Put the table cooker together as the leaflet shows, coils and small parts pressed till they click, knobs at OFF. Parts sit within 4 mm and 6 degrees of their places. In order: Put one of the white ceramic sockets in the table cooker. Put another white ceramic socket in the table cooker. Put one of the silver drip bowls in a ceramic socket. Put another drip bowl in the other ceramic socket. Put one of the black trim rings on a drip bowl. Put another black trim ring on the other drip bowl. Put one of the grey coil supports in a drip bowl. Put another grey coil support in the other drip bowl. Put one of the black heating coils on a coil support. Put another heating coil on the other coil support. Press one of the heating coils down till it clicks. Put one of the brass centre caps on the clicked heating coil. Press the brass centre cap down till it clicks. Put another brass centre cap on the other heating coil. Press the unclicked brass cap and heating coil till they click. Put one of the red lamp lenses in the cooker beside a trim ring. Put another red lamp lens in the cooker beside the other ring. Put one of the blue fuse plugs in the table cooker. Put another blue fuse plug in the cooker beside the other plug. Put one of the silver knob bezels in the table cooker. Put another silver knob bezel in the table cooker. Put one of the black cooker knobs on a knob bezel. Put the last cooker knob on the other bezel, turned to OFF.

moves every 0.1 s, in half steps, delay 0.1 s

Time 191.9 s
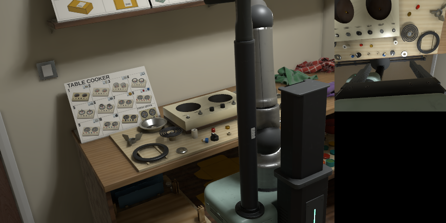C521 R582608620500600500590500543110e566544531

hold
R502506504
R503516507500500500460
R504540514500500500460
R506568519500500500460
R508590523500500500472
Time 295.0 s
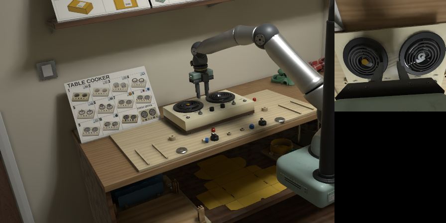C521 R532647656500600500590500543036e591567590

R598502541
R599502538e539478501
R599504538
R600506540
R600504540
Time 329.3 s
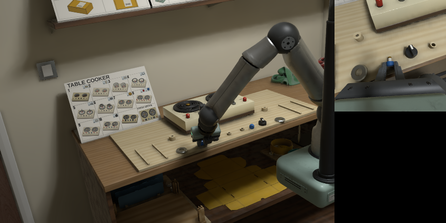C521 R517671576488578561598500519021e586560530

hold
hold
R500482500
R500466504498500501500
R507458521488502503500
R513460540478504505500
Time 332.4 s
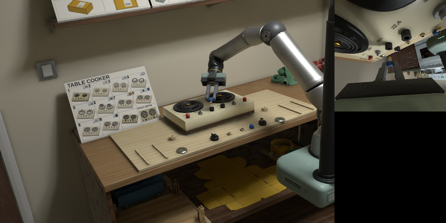C521 R534640626474562426594500467021e598570600

hold
hold
hold
hold
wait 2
R498516501
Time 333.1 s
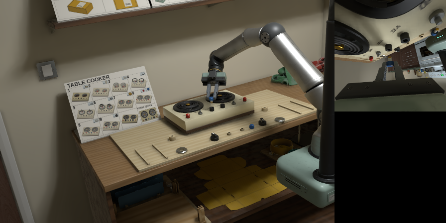C521 R534640627474562426594500466021e598570601

R498530501
R498532501
R500528500
R500526500
R500522500
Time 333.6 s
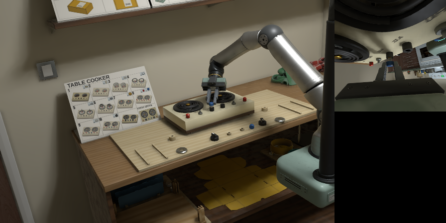C521 R534648627474562426594500467021e596573603

R500514500
hold
hold
R498514496
R497522493e488504497
R497522493
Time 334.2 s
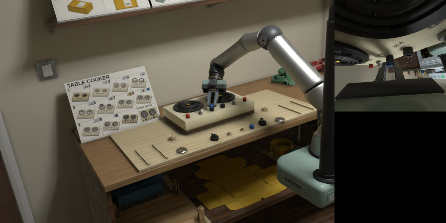C521 R534649627473562426594501466021e595573603

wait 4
R498516494
R498510496
R497504499
R498498501
hold
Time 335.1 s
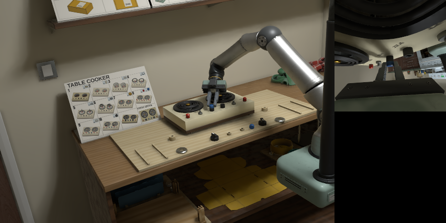C521 R534649627474562426594500467021e595573603

hold
R498498501500500500512
R500500500
hold
hold
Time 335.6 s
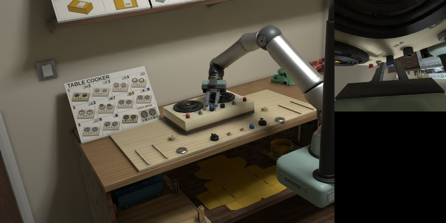C521 R534649627474562426594500467033e595573603

hold
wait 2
R500482500
R503466497502500499500
R518468486512500497500
R535482474523500492497
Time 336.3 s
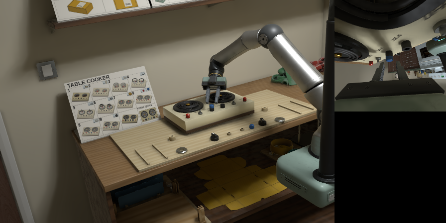C521 R535644625474565429594500467033e597569599

R539496475531500491500
R534510479535498489500
R532516482535498489500
R532516482535498489500
R530516485537498489500
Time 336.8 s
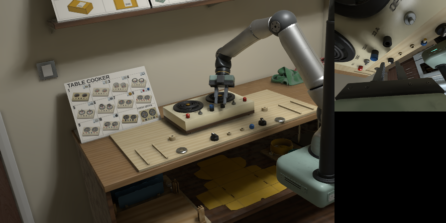C521 R545646619482586453595502468030e604555582

R529518486537500489500
R530518485535500489500
R531516487535498489500
R529516487537498489500
R529518486537500489500
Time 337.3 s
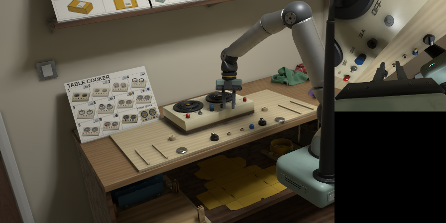C521 R554651615492599485595503469030e612548567

R529518486535500489500
R529516487534498488500
R529514487534498488500
R530514485535500489500
R530516485534500488500
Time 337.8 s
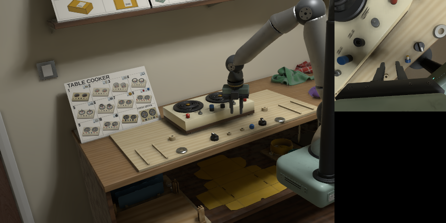C521 R562656611503598518596502471030e619545557

R529516486536500487500
R529514486537500489500
R530512485535498489500
R531512487532500488500
R529512486530500489500
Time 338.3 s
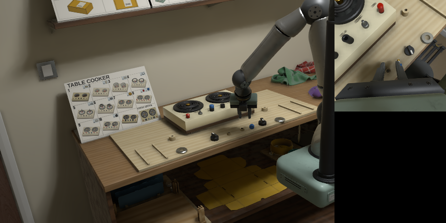C521 R569659607513588546596501472030e620544553

R527514482525500492500
R527514482515500496500
R517508488507500497500
hold
hold
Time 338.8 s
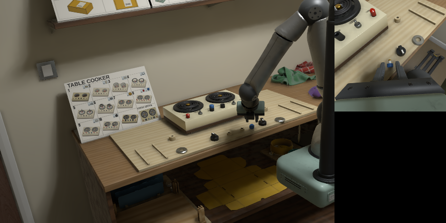C521 R575662603517578560596500472030e618544551

R500500500
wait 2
R500510500
R499522503
R499528503
R498530501
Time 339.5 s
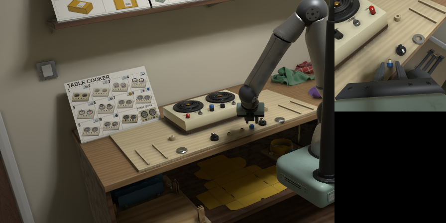C521 R575665604518578560596500472030e613546551

R500528500
R500522500
R500512500
R500504500
hold
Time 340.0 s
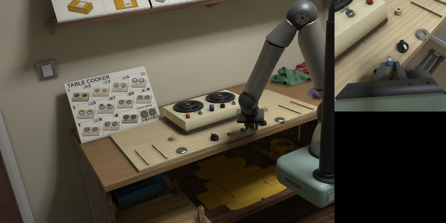C521 R575671604518578560596500472030e608547552

R500500500500500500471
hold
hold
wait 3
R500482500
R497464503498500501500
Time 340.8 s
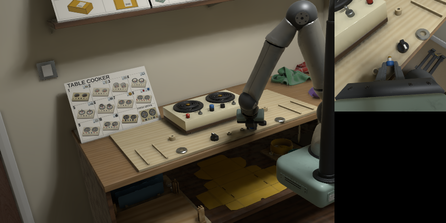C521 R575671604518578560596500472021e608547552

R490458513487500506500
R480460524475502508500
R478468525469502509500
R479478522467500510500
R480484519466500512500
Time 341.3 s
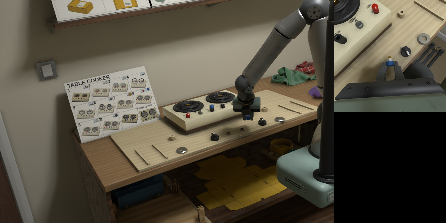C521 R571660608513589543596500471021e621544554

R480484519466500512500
R480482519465500511500
R479484518465500511500
R477484518464500513500
R479484518464500513500
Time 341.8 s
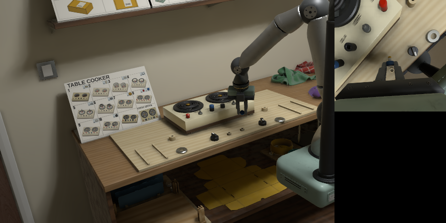C521 R565656614502599512595502470021e619545559

R480482519465502511500
R480482519465502511500
R479482518465500511500
R479482518465500511500
R480482519465500511500
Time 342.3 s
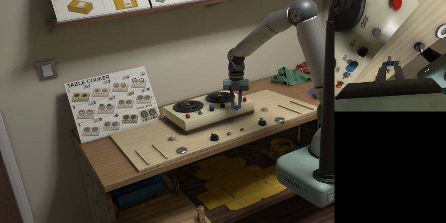C521 R560650619491597478595502469021e612549571

R480482519465500511500
R480480519465502511500
R480480519465502511500
R481480521463500511500
R479480522465500511500
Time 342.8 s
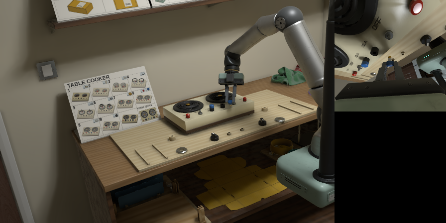C521 R554645625481583448595501467021e605557587

R479482522466502508500
R479482522469502509500
R481488526475500508500
R482494525483500505500
R489498515
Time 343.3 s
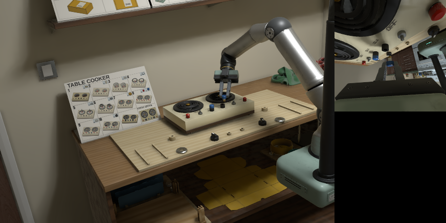C521 R549640631475565428594501467021e602566599

hold
hold
hold
hold
hold
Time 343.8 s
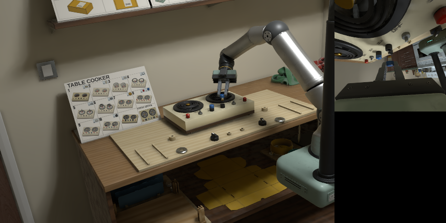C521 R548640633474562426594500467021e601569602

hold
R498514501
R498528501
R498532501
R500528500
R500526500e488510503
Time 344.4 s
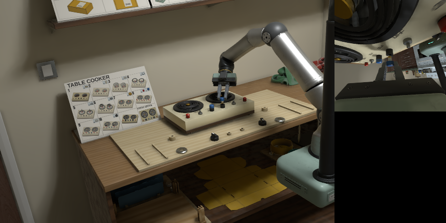C521 R547645633474562426594500467021e600571604

R500522500
R500514500
hold
hold
R498514496
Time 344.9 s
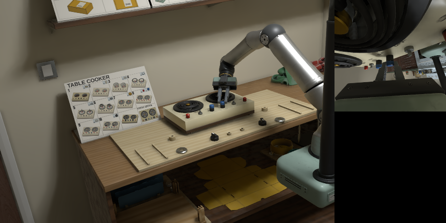C521 R547649633474562426594501467021e599572604

R498520494
R498522494
hold
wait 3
R496514495
R497508499
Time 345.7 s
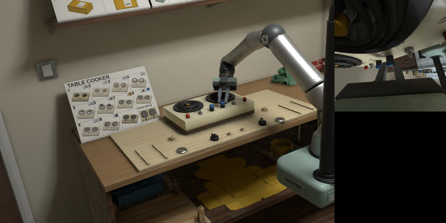C521 R547649633473561426594501467021e599572604

R498502501
R499498503
R499496503
hold
hold
R498498501500500500512
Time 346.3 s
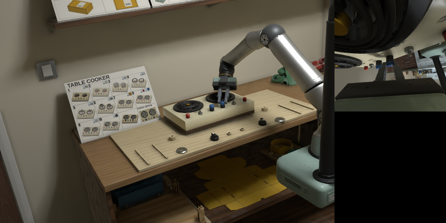C521 R547649633474562426594500467021e599572604

hold
hold
R500502500
hold
hold
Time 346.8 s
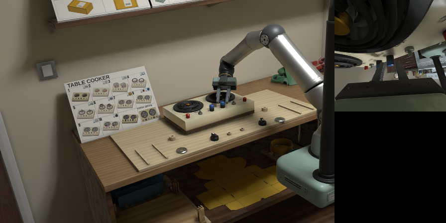C521 R547649633474562426594500467033e599572604

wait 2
R500482500
R506466499502500499500
R529466492509496501500
R553478486515492504528
R563494484523488508500
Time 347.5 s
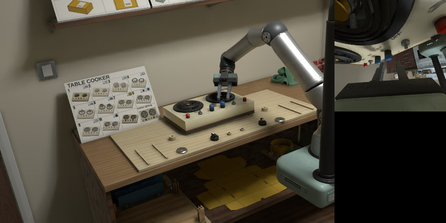C521 R551643632475565428595502469035e603566599

R564512486529484507500
R562520487530482504500
R558522488530482504500
R556522489530482504500
R558524488529480503500
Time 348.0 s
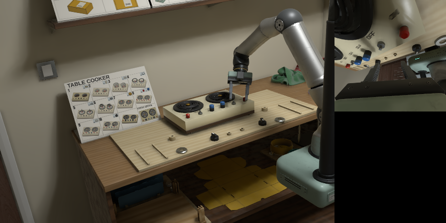C521 R569647628480581445598515486061e612554586

R558526488529478501500
R556526489529480501500
R557524491530480500500
R557524491530478498500
R554524490527478497500
